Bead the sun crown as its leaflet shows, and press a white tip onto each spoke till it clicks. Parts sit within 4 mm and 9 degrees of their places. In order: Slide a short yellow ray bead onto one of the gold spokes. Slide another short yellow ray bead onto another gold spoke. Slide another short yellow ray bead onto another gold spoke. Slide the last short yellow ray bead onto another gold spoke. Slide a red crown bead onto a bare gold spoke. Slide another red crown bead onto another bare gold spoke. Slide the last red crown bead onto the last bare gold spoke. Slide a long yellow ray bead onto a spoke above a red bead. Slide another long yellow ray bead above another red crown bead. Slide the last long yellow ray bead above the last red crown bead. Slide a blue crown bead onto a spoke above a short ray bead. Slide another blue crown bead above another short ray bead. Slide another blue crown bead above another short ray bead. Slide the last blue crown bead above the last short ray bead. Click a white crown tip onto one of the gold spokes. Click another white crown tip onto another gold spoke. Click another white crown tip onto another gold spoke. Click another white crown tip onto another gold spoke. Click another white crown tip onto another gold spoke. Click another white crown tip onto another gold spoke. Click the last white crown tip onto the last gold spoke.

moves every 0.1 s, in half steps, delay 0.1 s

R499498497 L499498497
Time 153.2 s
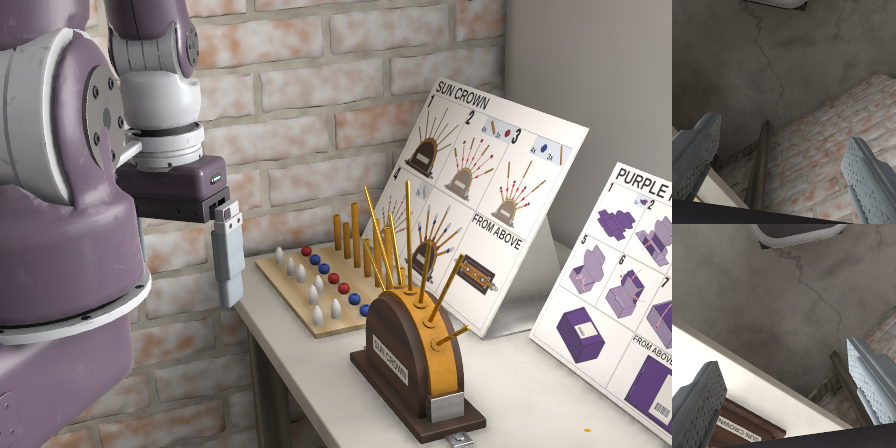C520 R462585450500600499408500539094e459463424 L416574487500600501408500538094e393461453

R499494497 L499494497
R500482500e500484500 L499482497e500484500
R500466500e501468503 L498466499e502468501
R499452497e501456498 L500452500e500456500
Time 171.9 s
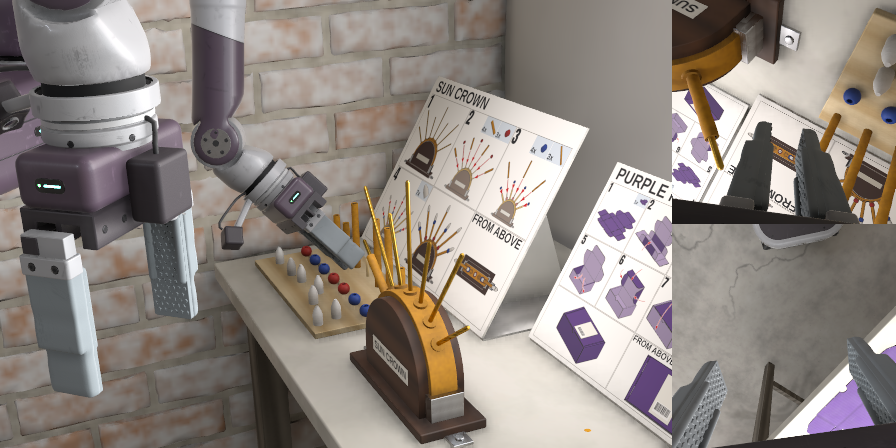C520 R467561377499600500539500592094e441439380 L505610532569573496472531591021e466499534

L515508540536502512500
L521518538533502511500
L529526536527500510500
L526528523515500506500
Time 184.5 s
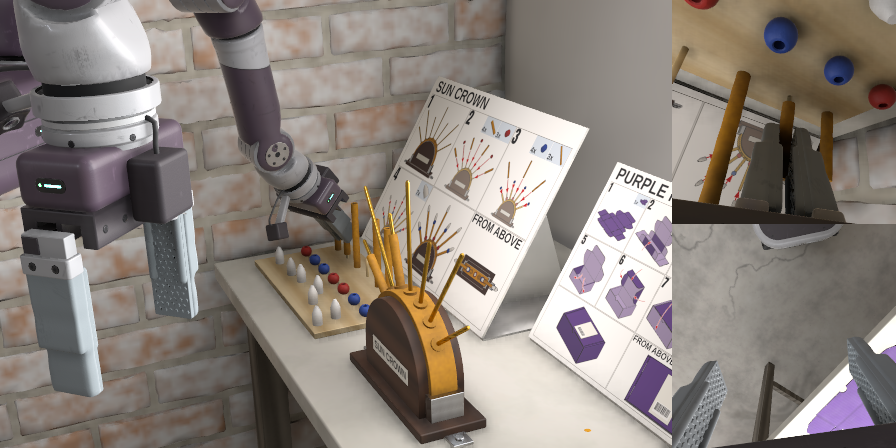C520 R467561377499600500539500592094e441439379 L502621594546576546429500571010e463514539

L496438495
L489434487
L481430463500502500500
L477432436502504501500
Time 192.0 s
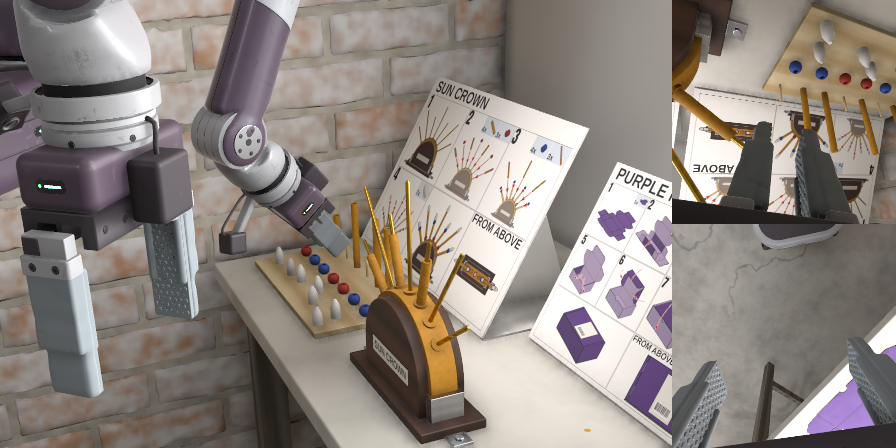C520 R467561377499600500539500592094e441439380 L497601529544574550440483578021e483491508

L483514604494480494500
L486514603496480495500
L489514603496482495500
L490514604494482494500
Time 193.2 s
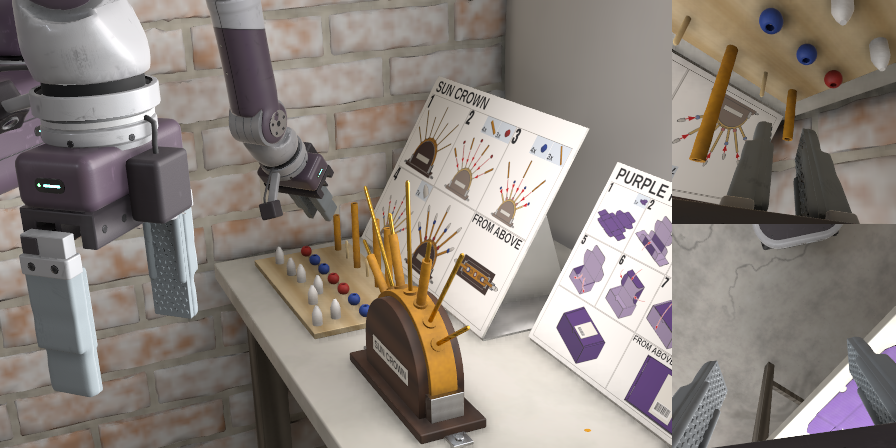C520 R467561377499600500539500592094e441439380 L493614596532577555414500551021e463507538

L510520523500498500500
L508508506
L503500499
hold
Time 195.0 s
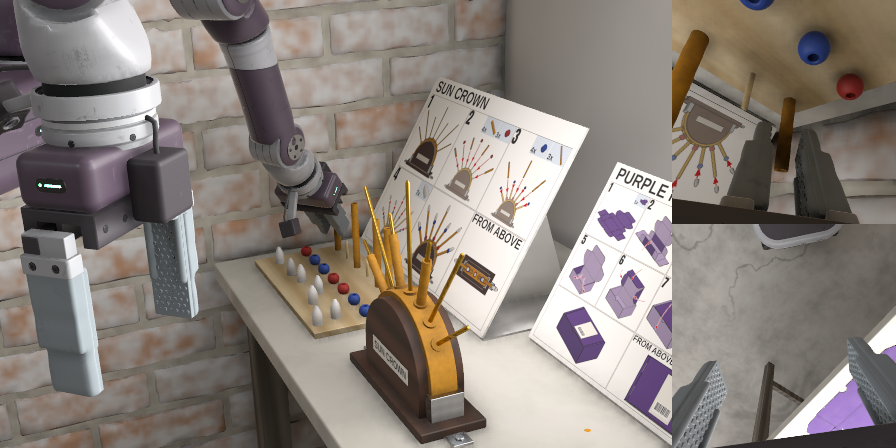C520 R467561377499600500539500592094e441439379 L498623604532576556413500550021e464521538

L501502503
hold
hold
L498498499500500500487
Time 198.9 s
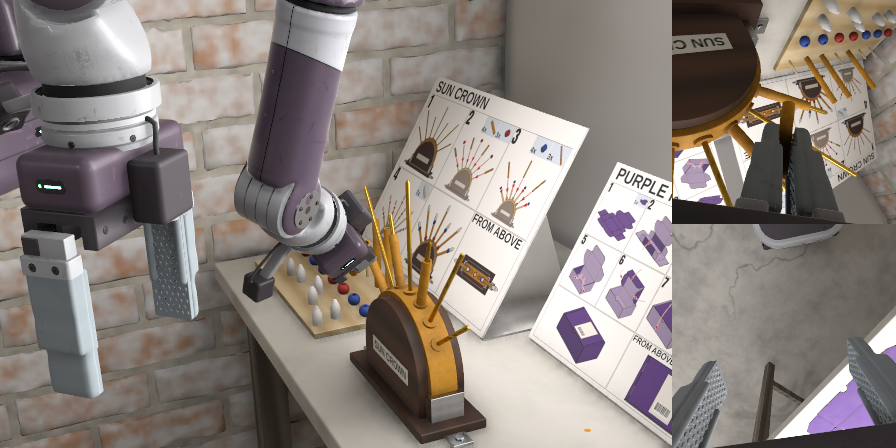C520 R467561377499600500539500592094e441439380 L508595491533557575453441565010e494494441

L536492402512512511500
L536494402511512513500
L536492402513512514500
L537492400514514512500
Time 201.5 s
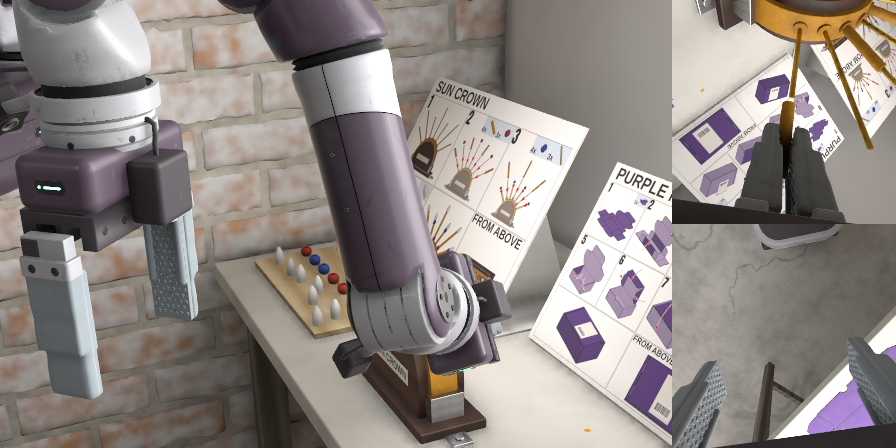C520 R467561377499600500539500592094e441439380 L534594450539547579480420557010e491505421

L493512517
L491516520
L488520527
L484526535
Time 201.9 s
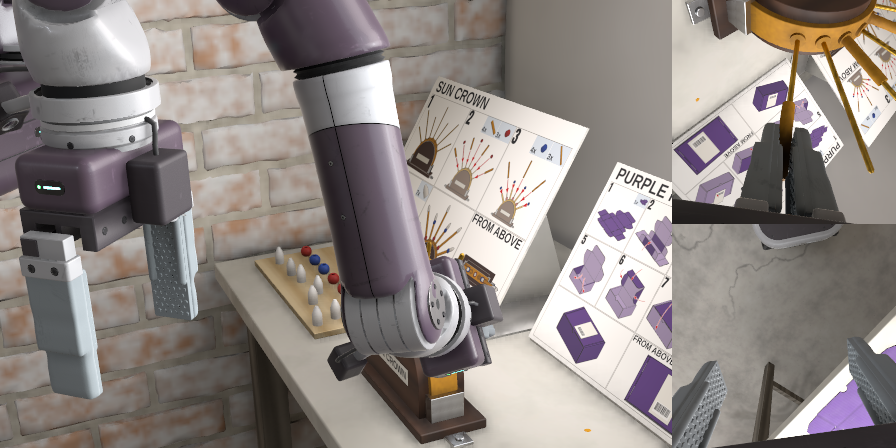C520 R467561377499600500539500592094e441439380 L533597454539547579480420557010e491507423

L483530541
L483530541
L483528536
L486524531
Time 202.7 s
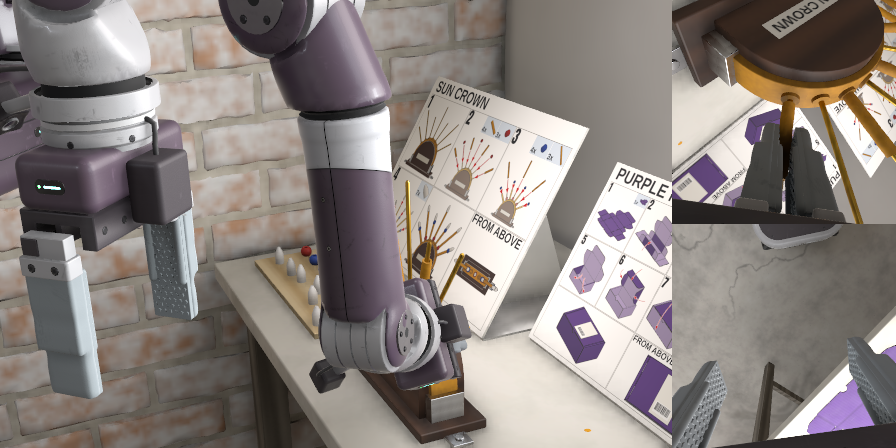C520 R467561377499600500539500592094e441439380 L528607466539546579480420557018e493514428

hold
hold
hold
hold
L488496493
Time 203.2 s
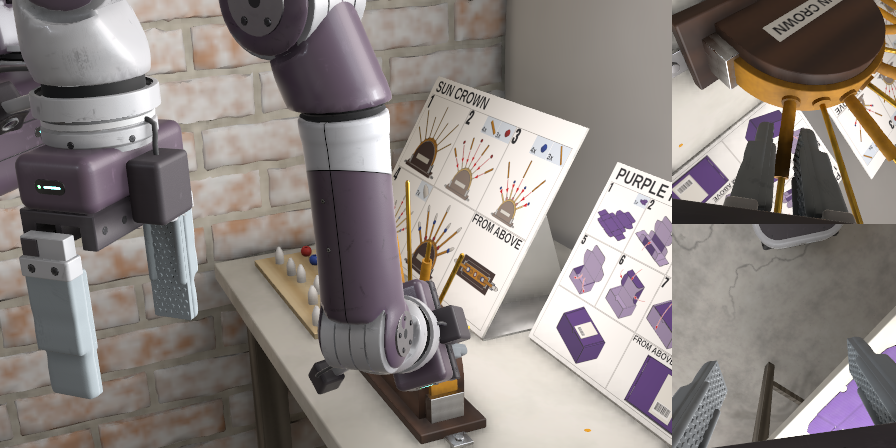C520 R467561377499600500539500592094e441439380 L528607466539546579480420557018e493514428

L476492485
L457486470
L440484468498498499503
L435490507492494494500
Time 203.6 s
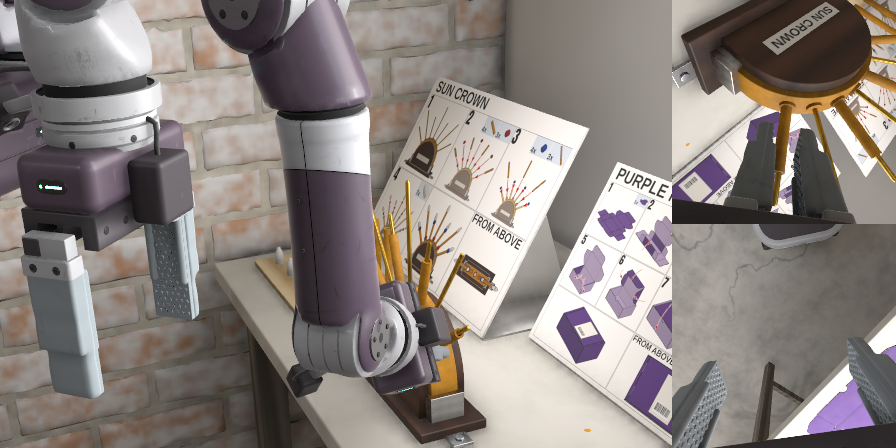C520 R467561377499600500539500592094e441439380 L519605461539547579479421557022e488511422

L440500554486488488500
L446508585482484486500
L450510594481482485503
L451510596480482483500
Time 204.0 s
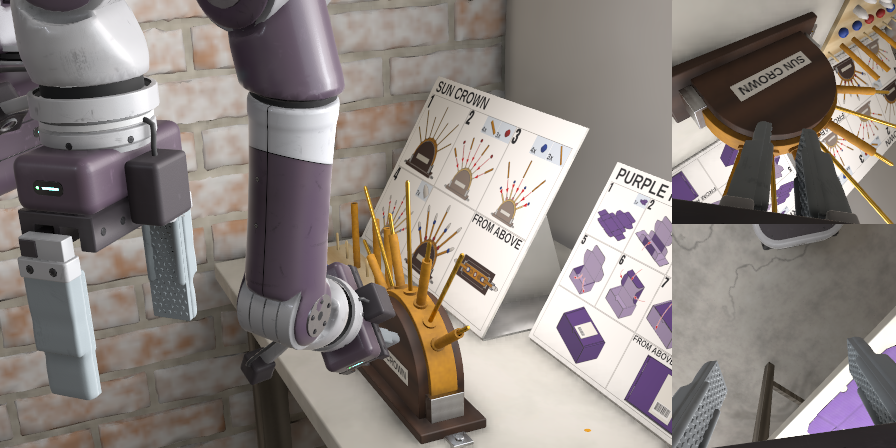C520 R467561377499600500539500592094e441439380 L508606476536553577466431564024e490508429

L451510596480482483500
L454510596480482483500
L456510596480484483504
L460512597480484483500
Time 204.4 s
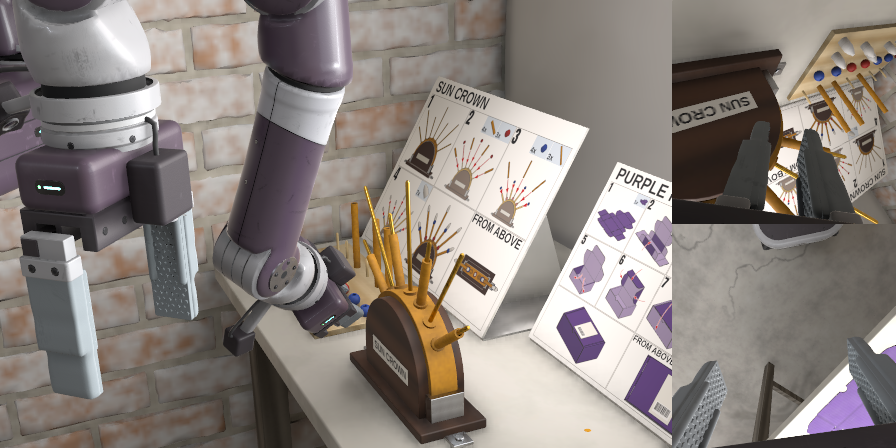C520 R467561377499600500539500592094e441439380 L499609498534560573449447568028e495509450

L462512598479482484500
L471510598480482483500
L477510599480484483500
L483510600480484483500
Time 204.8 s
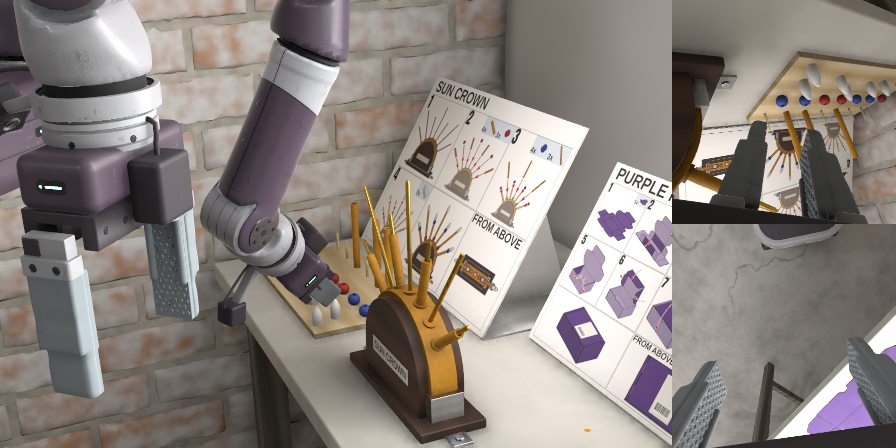C520 R467561377499600500539500592094e441439380 L493612520532567567435464567028e494508485

L490510601481482481500
L495510604481482481500
L497508605480484483500
L498508603482484483500
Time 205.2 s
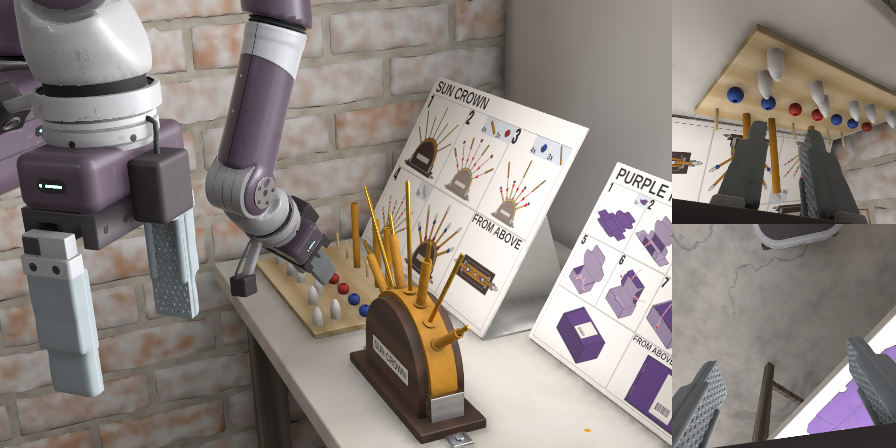C520 R467561377499600500539500592094e441439380 L492615543533573560423484562028e481506515

L497510600482484483500
L501518591484486487500
L506526578487490491500
L509526552492494494500
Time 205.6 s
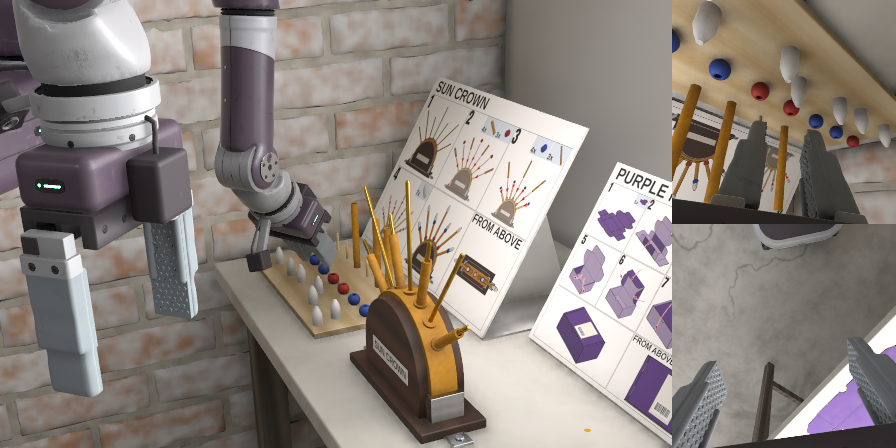C520 R467561377499600500539500592094e441439380 L493619563534576555416498555028e470507528

L508520527
L505510507
hold
hold
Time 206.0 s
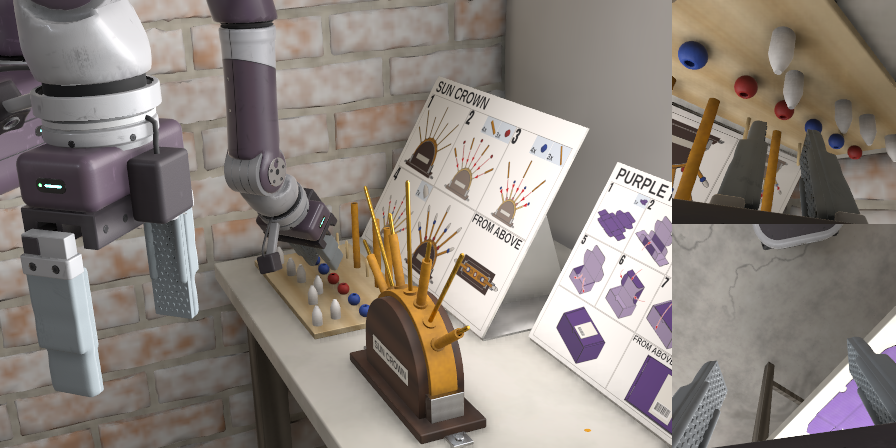C520 R467561377499600500539500592094e441439380 L494623567535577554416500554028e470510529

hold
L498498499
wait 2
L499496497
hold
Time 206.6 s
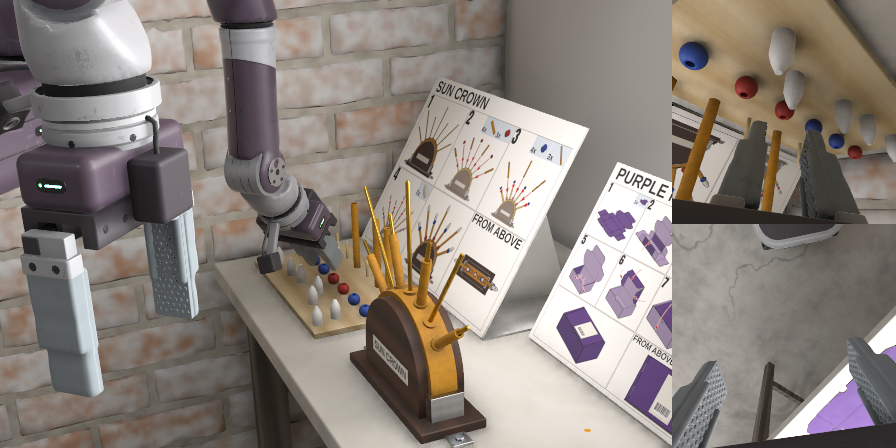C520 R467561377499600500539500592094e441439380 L494622567535577554416500554028e470510529

hold
hold
L503510504
L508522511
L510528515
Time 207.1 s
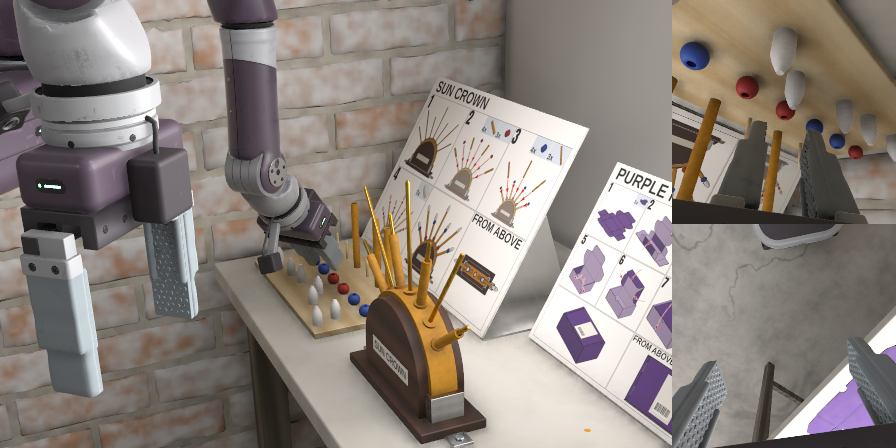C520 R467561377499600500539500592094e441439380 L495624568535577554416500554028e470513529

L511524517
L507518513
L504512509
L502508505
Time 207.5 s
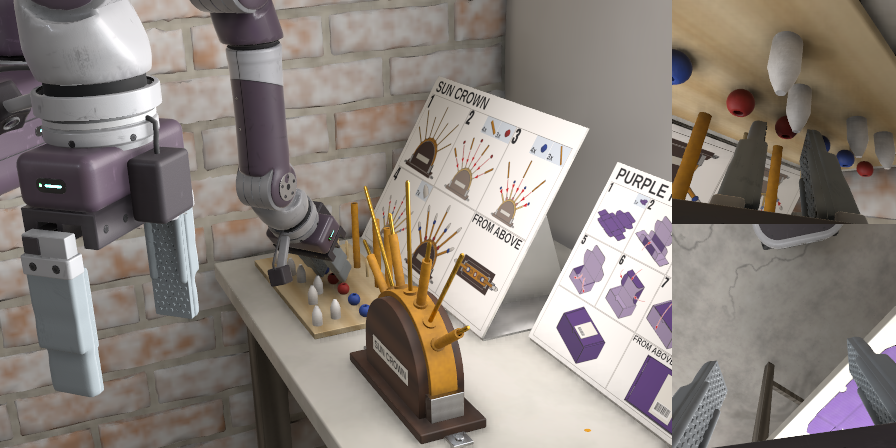C520 R467561377499600500539500592094e441439380 L497629571535577554416500554028e470518529

L501502503
hold
L498498499
L498498499501500498484
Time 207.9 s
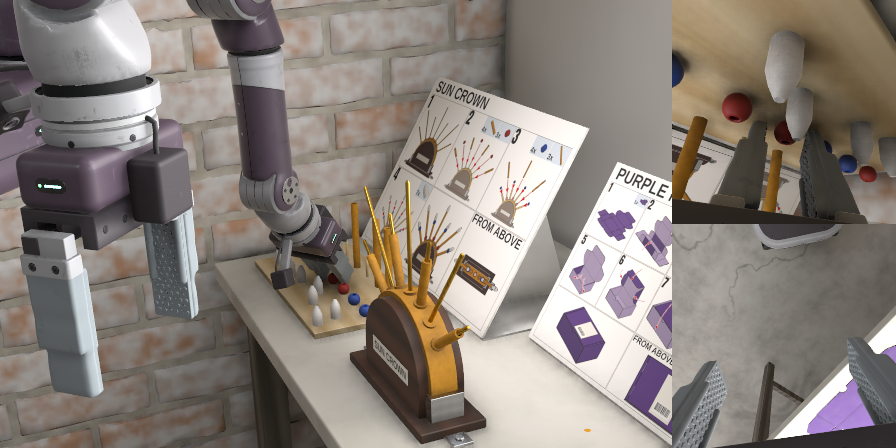C520 R467561377499600500539500592094e441439380 L498630572535577554416500554028e470519529

hold
hold
hold
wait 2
L499488497
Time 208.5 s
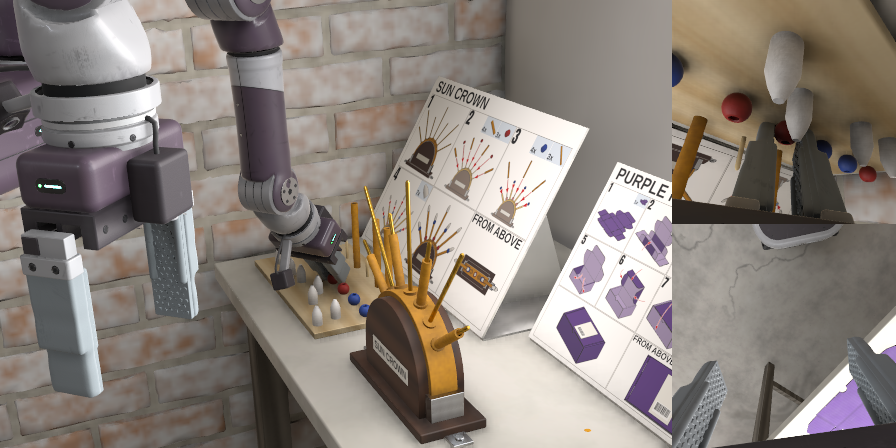C520 R467561377499600500539500592094e441439380 L498630572535576554416500554017e470519529

L497474496
L500456496
L503444490496504498500
L510438473490512493500
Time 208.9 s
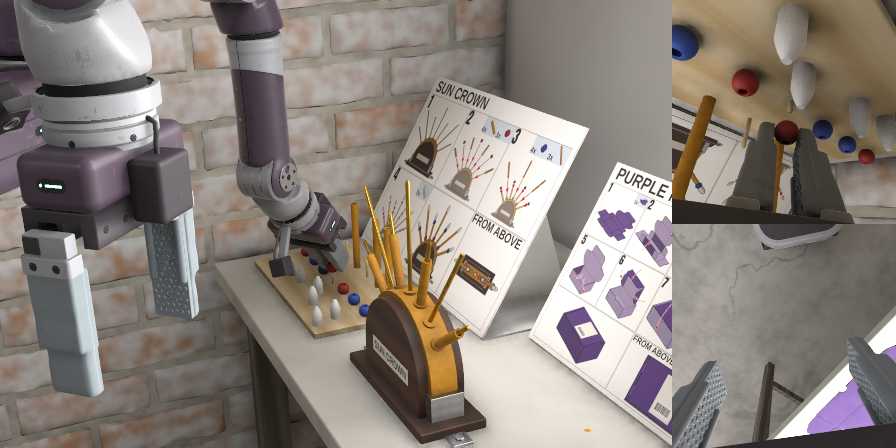C520 R467561377499600500539500592094e441439380 L498622571536577553416501555017e470510530

L514436456484520487500
L516434445482524483500
L516434440480526483500
L516434440480526483500
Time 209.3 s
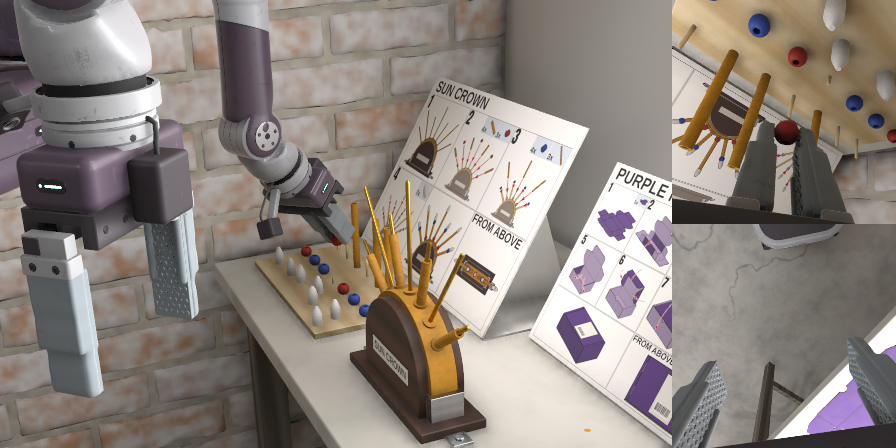C520 R467561377499600500539500592094e441439380 L501608560551578537427516566017e467495530

L516432440480526483500
L517432441480526483500
L516432440480526483500
L516432440480526483500
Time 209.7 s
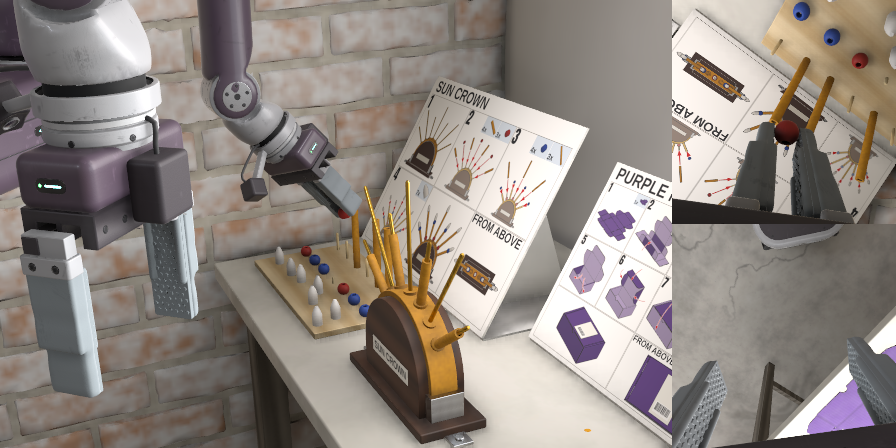C520 R467561377499600500539500592094e441439380 L504594547564575516442533575017e463483531

L514430439480526483500
L514430439480528483500
L514434439480526483500
L515446438479524484500
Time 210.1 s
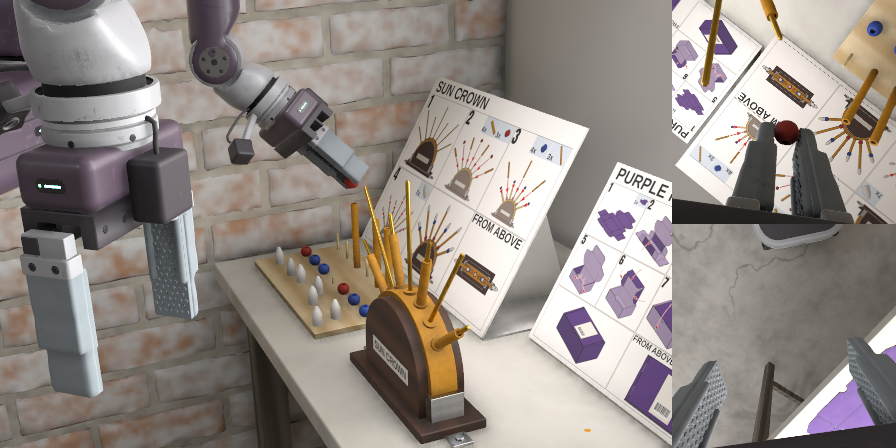C520 R467561377499600500539500592094e441439380 L507580534573568493461549578017e460473530

L514464439482520486500
L510488455489514490500
L506506472
L503508486
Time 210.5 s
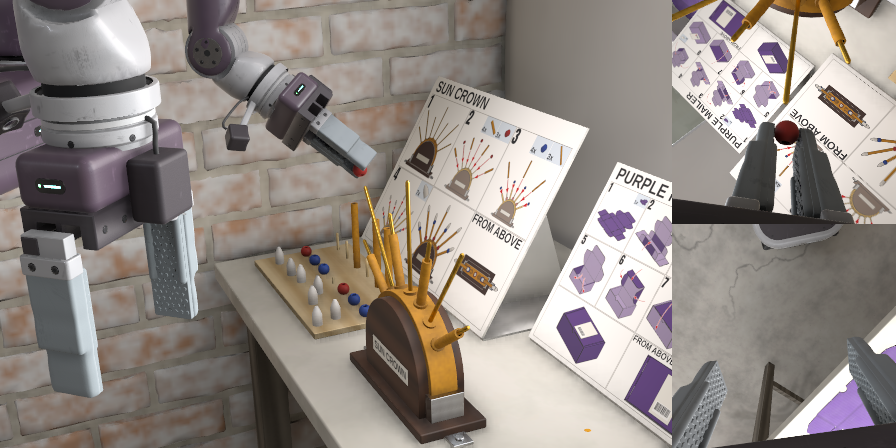C520 R467561377499600500539500592094e441439380 L509576525576562480472558577017e461472530

hold
hold
hold
L500500496
L501504494
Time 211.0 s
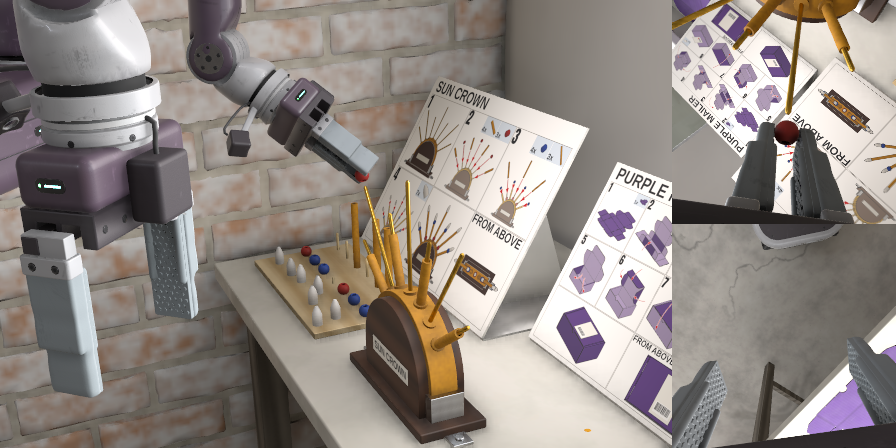C520 R467561377499600500539500592094e441439380 L510577524576562480473558577017e462474530

L500508491
L501510489
L503516486
L505522482
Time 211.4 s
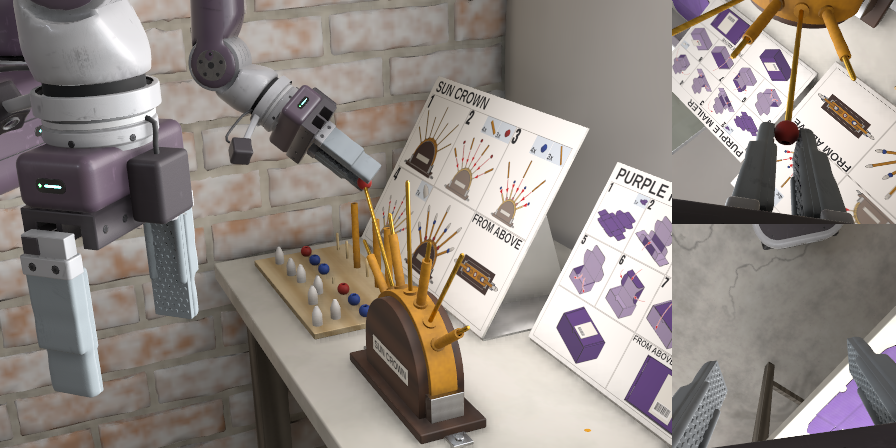C520 R467561377499600500539500592094e441439380 L510580522576562480473558577017e464476530

L506532476
L508538472
L509546466
L511550463
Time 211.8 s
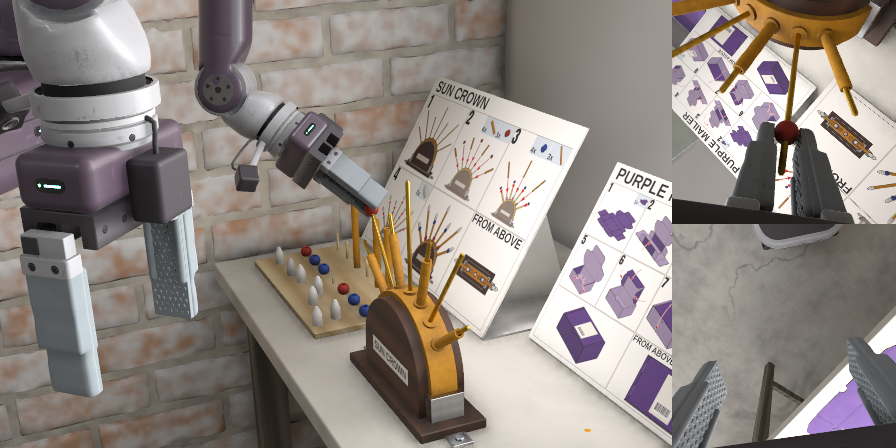C520 R467561377499600500539500592094e441439380 L513589516576562480473558577017e468485529

L512554461
L511552463502500501500
L508544468
L505536473
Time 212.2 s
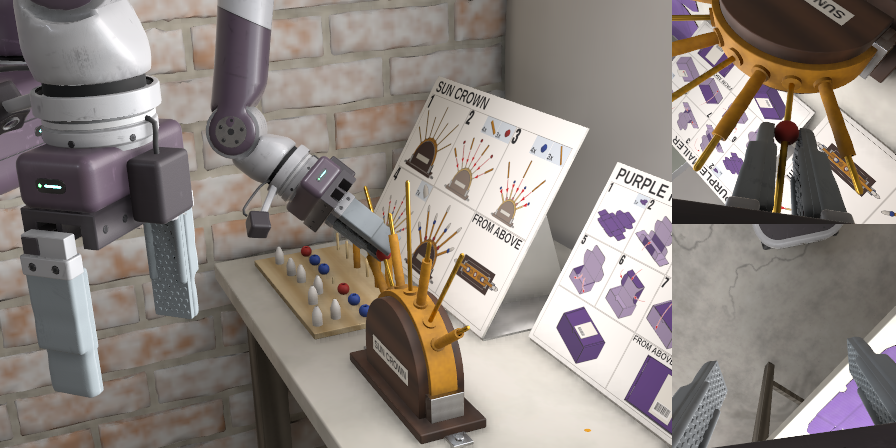C520 R467561377499600500539500592094e441439380 L516600509576562480473558577017e475497526

L503524481
L501512489500500500510
L497504496500500500506
hold
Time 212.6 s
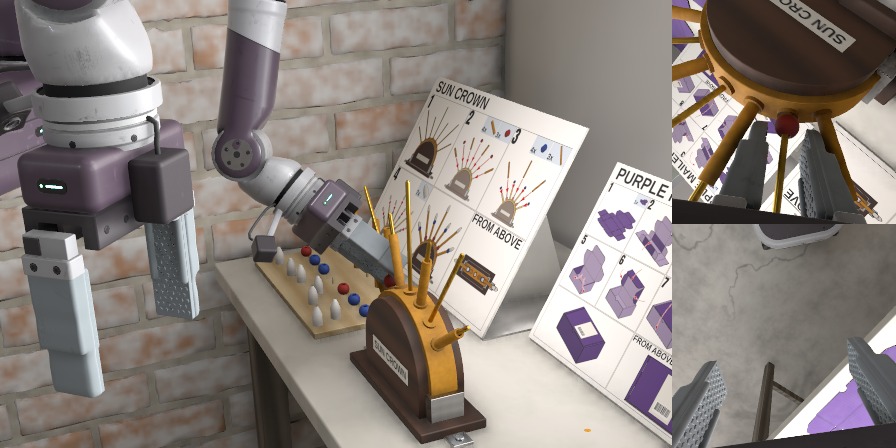C520 R467561377499600500539500592094e441439380 L517604506576562480473558577023e477501524

hold
hold
hold
L486494497
L472490494
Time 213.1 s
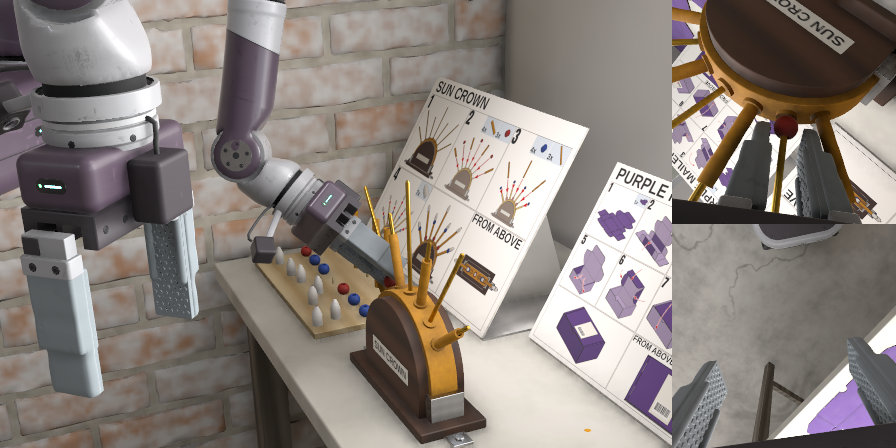C520 R467561377499600500539500592094e441439380 L515604506576562480473558577023e476501524

L450482492
L432480496502498501500
L437492530506490506500
L450506569511480510500
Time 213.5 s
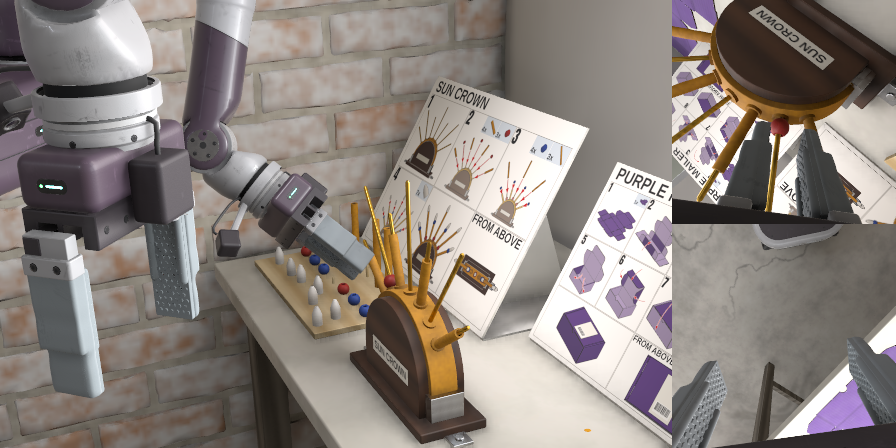C520 R467561377499600500539500592094e441439380 L503601508575564484469556577023e466498530

L464516594513474514500
L473520606516472517503
L476520609517470518500
L474520609517470518500
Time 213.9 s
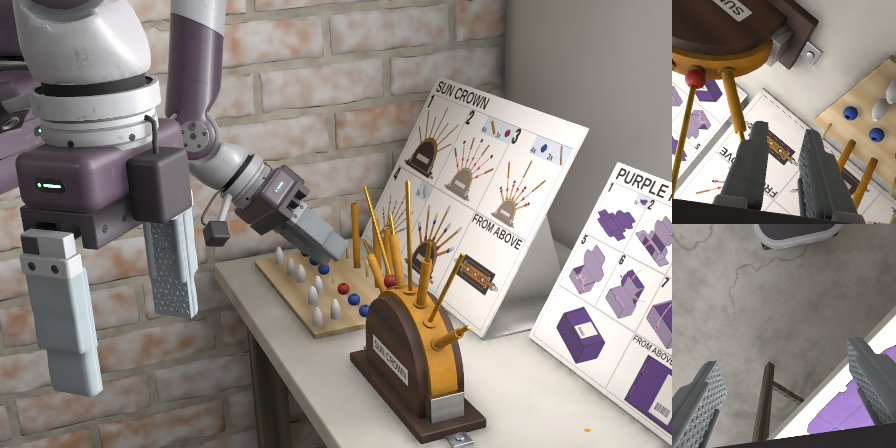C520 R467561377499600500539500592094e441439380 L497605529569572506449543574026e459496534

L473520610517470518500
L471520609517470518500
L471520609517470518500
L471518609517470518503
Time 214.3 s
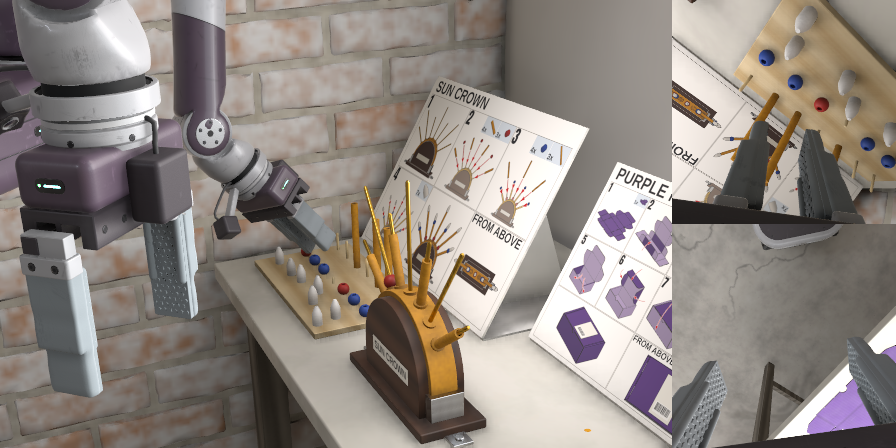C520 R467561377499600500539500592094e441439380 L491610553556578528429527565026e458497535

L471516607517468518500
L470516608518468517500
L470516608518470517500
L472518605517470518500
